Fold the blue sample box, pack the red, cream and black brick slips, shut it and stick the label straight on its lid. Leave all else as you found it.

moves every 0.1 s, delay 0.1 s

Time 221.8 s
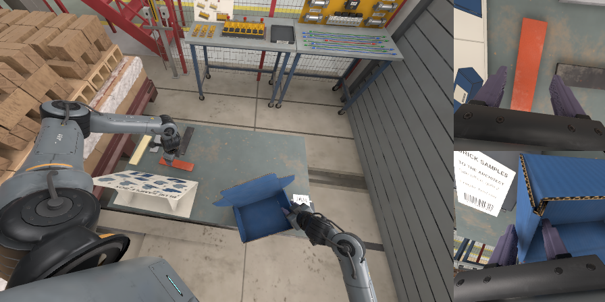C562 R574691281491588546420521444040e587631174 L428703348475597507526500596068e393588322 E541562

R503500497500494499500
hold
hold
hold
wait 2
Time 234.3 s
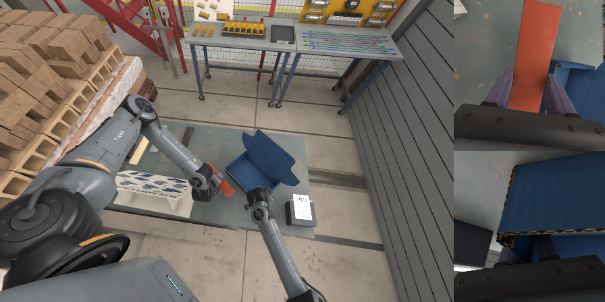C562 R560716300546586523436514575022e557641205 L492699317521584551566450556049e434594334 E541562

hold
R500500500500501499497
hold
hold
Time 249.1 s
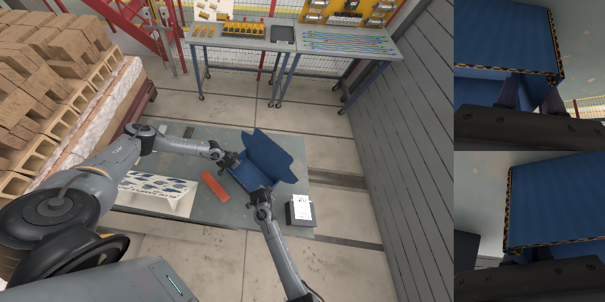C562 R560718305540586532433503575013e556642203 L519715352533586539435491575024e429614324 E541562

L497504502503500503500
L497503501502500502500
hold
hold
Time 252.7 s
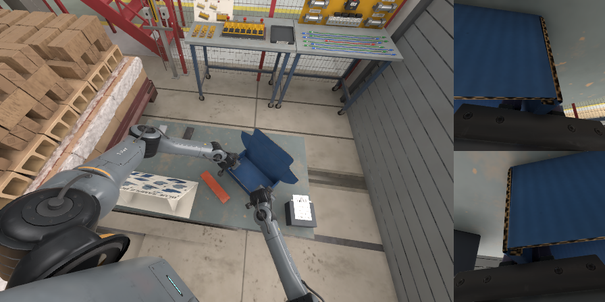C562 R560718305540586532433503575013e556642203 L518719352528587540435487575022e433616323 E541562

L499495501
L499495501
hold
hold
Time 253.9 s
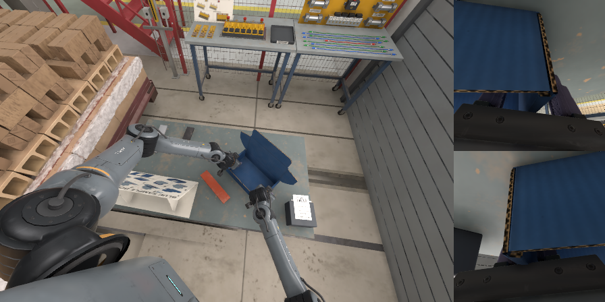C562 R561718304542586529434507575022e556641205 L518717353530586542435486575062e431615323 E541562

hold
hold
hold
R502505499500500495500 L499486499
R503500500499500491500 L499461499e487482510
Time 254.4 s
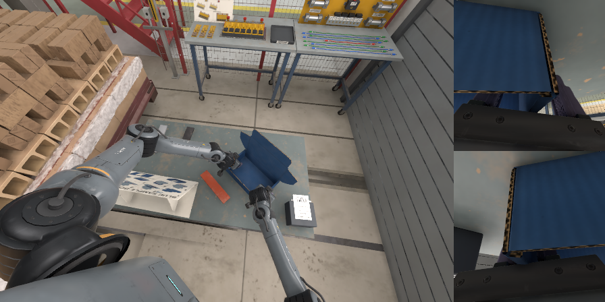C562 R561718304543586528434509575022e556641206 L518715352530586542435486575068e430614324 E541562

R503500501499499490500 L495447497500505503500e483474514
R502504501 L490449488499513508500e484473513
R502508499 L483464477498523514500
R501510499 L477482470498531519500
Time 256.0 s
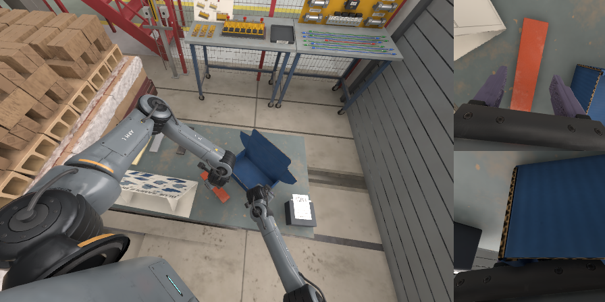C562 R561718305547584527433513573022e556640208 L486703314483597520576500565068e446594333 E541562

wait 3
L498499502
R503516499501502495500
hold
R503516499
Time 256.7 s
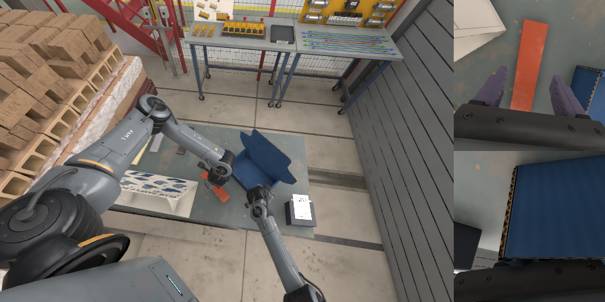C562 R561718305547584527433513573022e556640208 L486703315483597520576500565068e446594333 E541562

hold
R503515499502502495518 L499504500
R503511499 L498523500
R503507499 L497542500
R502501500503502497500 L496542500
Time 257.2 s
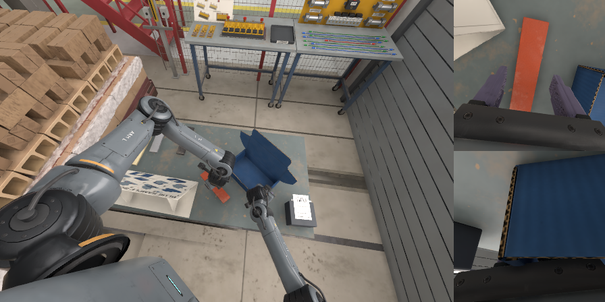C562 R561718305547584527433513573022e556640208 L486707315483597520576500565068e447597332 E541562

R500493501505501499500 L497530500
R499474500504501500500 L499515500
R499457499502499499500 L500505500
R503453497500492498500 L501501501
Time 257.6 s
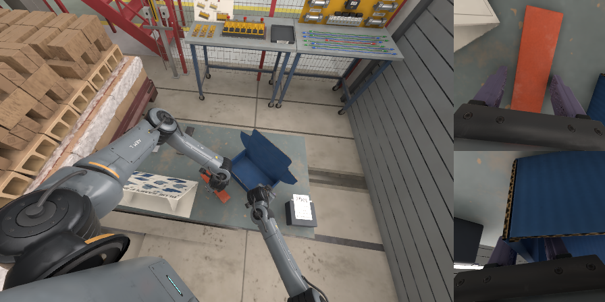C562 R561712304547583530434510575040e559640205 L485720315483597520576500565068e448604329 E541562

R507459493499483498500
R510472490498476497500
R512485488497472497500e517501466
R512493489497470497500e512502466
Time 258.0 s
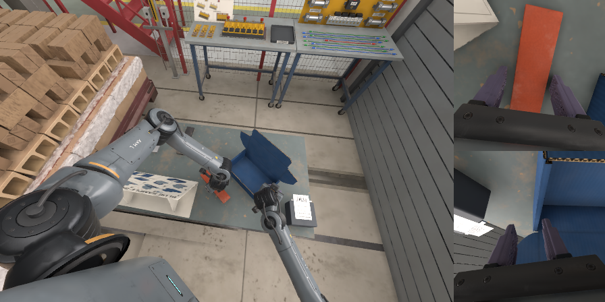C562 R563695302541582539419513557040e569640195 L485721315483597520576500565068e448604329 E541562

R512496488497470498500e507503469
R512498488497470498500e505501474
R512498488497470498500e507498480 L500500500
R511498487497470498500
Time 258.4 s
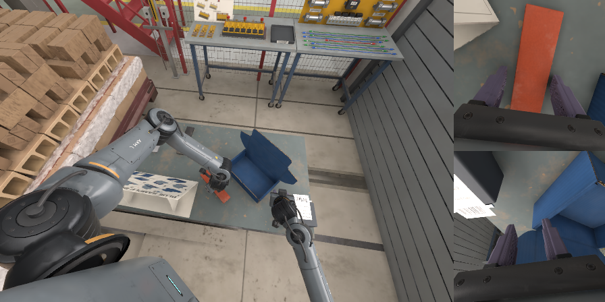C562 R568693296523583550403518515040e573640181 L485721315483597520576500565068e448604329 E541562

R511499486496470497500
R512499487496470497500
R512499487497470498500
R512499486497470499500
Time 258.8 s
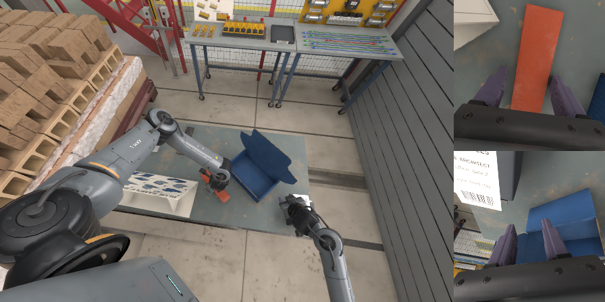C562 R573692291503585552408522469040e579636177 L485721315483597520576500565068e448604329 E541562

R511499486496473498500
R507499492498483499500
R502500497
hold
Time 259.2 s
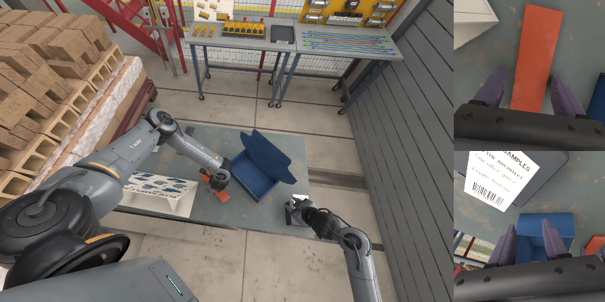C562 R578691285486587547426523436040e587630178 L485721315483597520576500565068e448604329 E541562

hold
hold
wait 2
L501501499
hold
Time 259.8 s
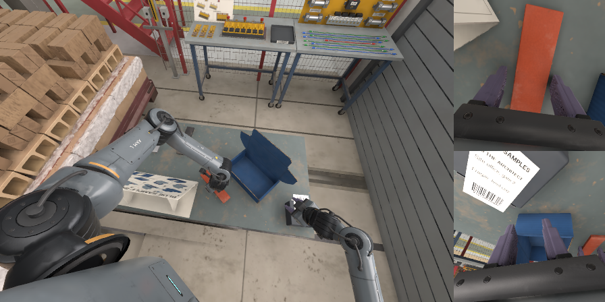C562 R577691285486587547427522436040e587630178 L485721315483597520576500565068e448604329 E541562

hold
hold
L500500500500500500460
L500500500500500500460
L500500500500500500460
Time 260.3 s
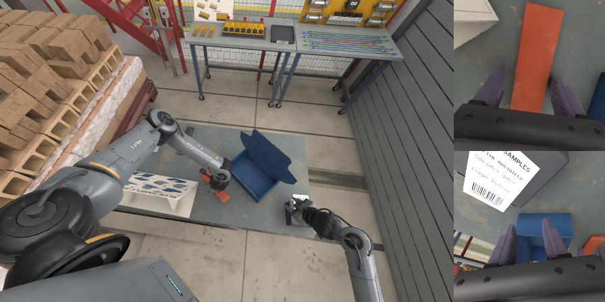C562 R577691285486587547427522436040e587630178 L485721314483597520576500565068e448604329 E541562

hold
L500500500500500500460
L500500500500500500490
L500496500500500500490
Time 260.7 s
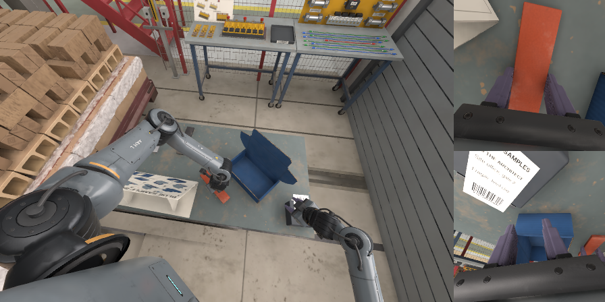C562 R577691285486587547427522436040e587630178 L485721314483597520576500565049e448604329 E541562

L500476500500500500490e498485507
L502454501e495474512
L508445503e499470512
L516448502e514467509
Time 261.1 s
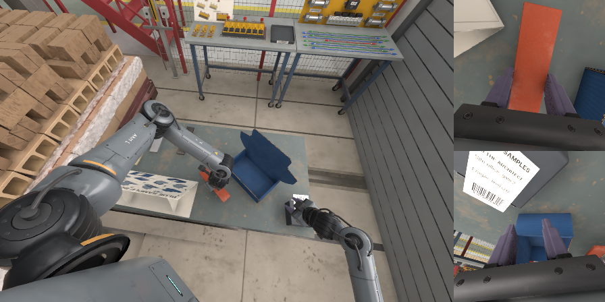C562 R577691285486587547427522436040e587630178 L487704315484597520576499565049e447595333 E541562

L531461503e533467504
L546474506e544475497
L554485507e550479491
R500500500 L556492507e550485486
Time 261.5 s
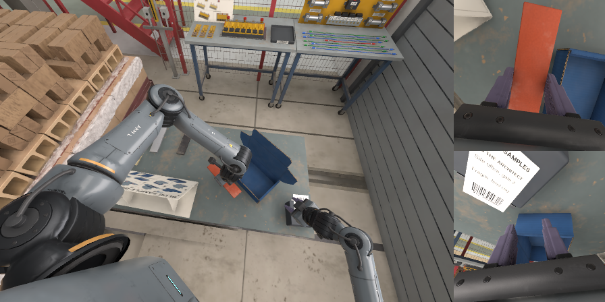C562 R577691285486587547427522436040e587630178 L504692317483597520576500565049e464583332 E541562

L557496508e545495482
L556498511e542502479
L551504518e537506478
L544509522e530509478
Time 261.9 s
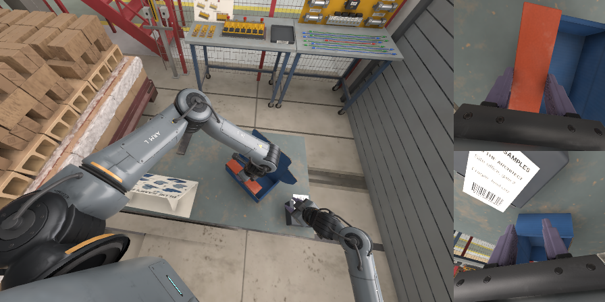C562 R577691285486587546427522436040e587630178 L526691321483597519576500565049e479582326 E541562

L526506515e520507485
hold
L499500502
hold
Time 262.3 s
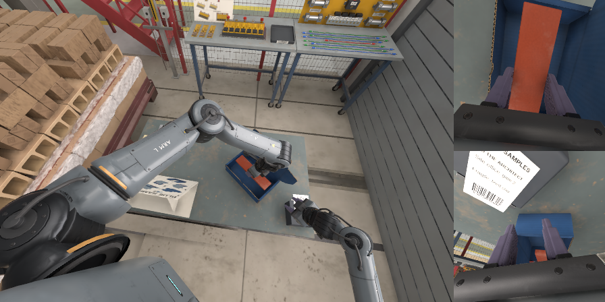C562 R577691285486587546427522436040e587630178 L536694326483597520576500565049e488585319 E541562

L500503501
L500520501500499500500
L499539502
L498547501
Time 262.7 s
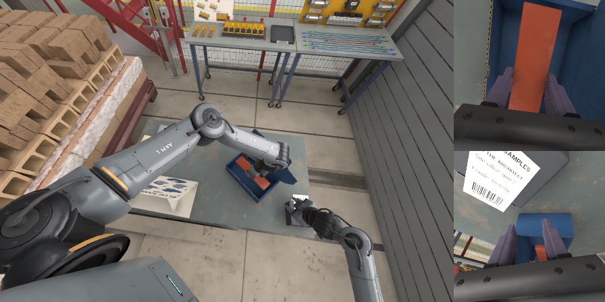C562 R577691285486587547427522436040e587630178 L535700327483597519575500566049e489587318 E541562

L500544502
L500535502
L500526501500499500500
L500514501
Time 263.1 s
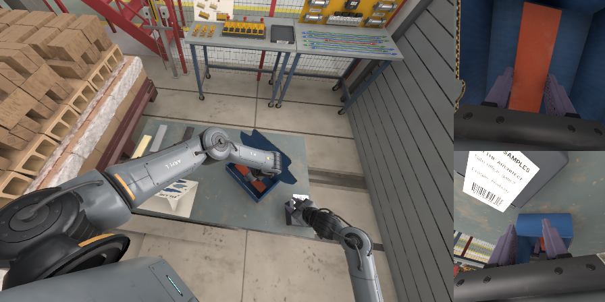C562 R577691285486587546427522436040e587630178 L535718328483597519575500566049e492601309 E541562

hold
hold
hold
L500501500500500500519
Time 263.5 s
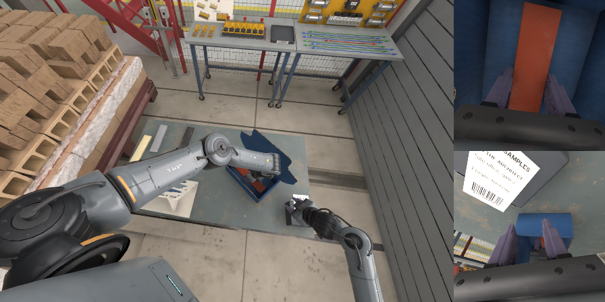C562 R577691285486587547427522436040e587630178 L535720328483597519574500567049e493604307 E541562

hold
hold
hold
hold
hold
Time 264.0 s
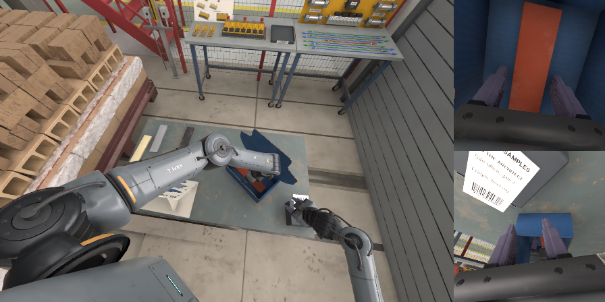C562 R577691285486587547427522436040e587630178 L535720328483597519574500567068e493604306 E541562

L500495500
L499472500
L497449501500501500500
L485443507500503500500
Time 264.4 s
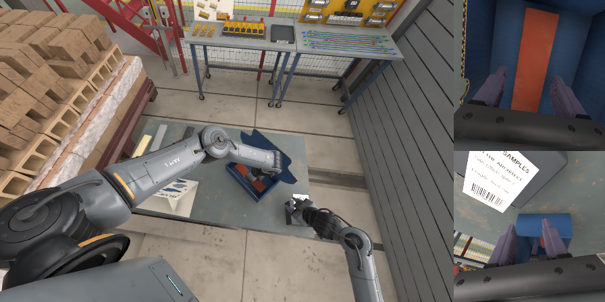C562 R577691285486587547427522436040e587630178 L535709328483597520575500566068e489596315 E541562

L469452509500505500500
L452471513500508501500
L442489516500510501500
L437498517499510500500
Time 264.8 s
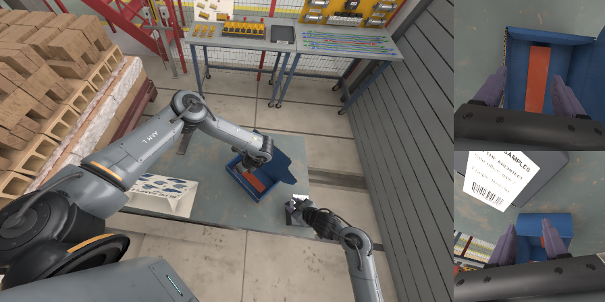C562 R577691285486587547427522436040e587630178 L516695333485596522582500557068e469583330 E541562

L437500517499510500500
L437500517500510501500
L438500516500511500500
L438500516500511500500e430495503
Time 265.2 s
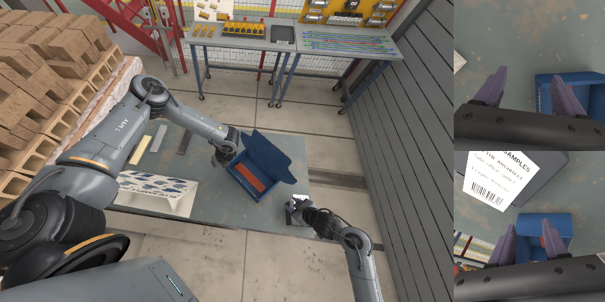C562 R577691285486587547427522436040e587630178 L492695340488597523589500545068e449580337 E541562

L438501517500510500500e430497496
L438501516500510500500e427499488
L438500517500511500500
L438501517500511500500e433495476
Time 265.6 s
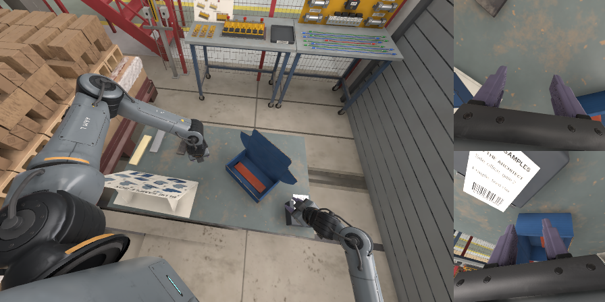C562 R577691285486587547427522436040e587630178 L461695348493597525596500528068e410577333 E541562

L439500517500511500500e438495471
L438500516500511500500
L438500517500511500500
L438501517500511500500
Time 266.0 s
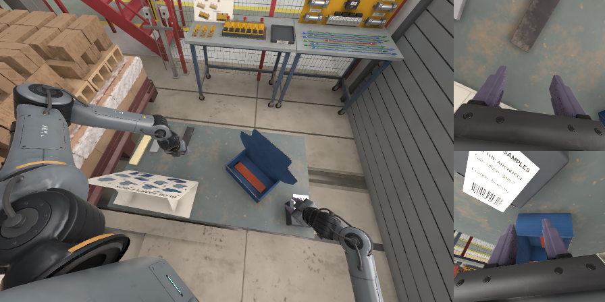C562 R577691285486587547427522436040e587630178 L437695355497597526599500514068e390575323 E541562

L439500517500511500500
L439500516500511500500
L438500516500511500500
L438500516500511500500
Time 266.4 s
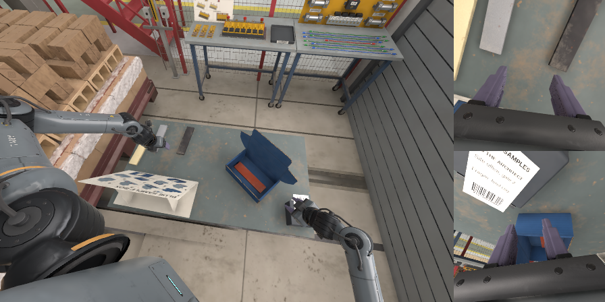C562 R577691285486587547427522436040e587630178 L409695362501597525600500497068e375572310 E541562

L439500517501510500500
L439501517501510500500
L440503516500510500500
L448514514500509500500
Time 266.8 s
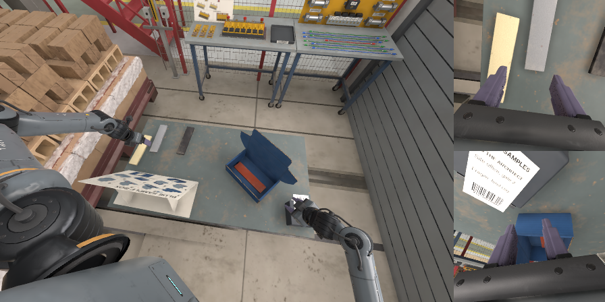C562 R577691285486587547427522436040e587630178 L382696369505597525598500481068e370569305 E541562

L460524511500507501500
L479518506500504501500
L494507502501501500500
hold
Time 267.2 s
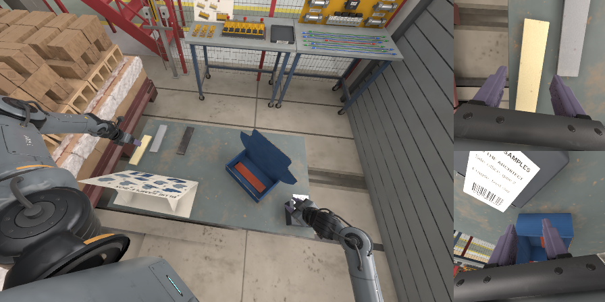C562 R577691285486587547427522436040e587630178 L367703373507597524596500472068e376574311 E541562

hold
hold
hold
L501523501500498500500e515518511
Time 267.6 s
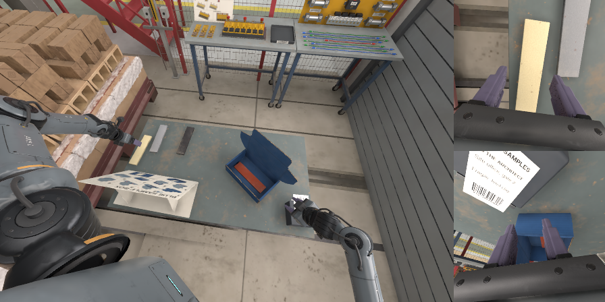C562 R577691285486587547427522436040e587630178 L367703373507597525596500472068e376574311 E541562

L503545501500497500500e526538518
L505548497499497500500e525543513
L504534496500497500500
L500515500
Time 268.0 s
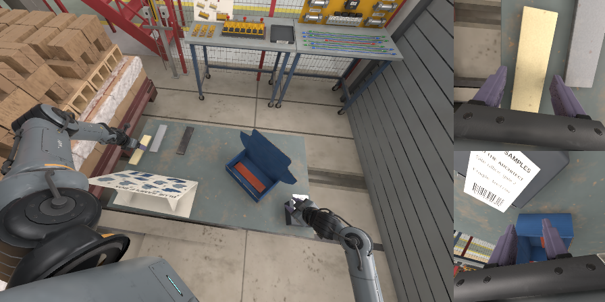C562 R578691285486587546427522436040e587630178 L369720373506597525597500477068e385589317 E541562

L499505500
hold
hold
L500500500500500500460
L500500500500500500460
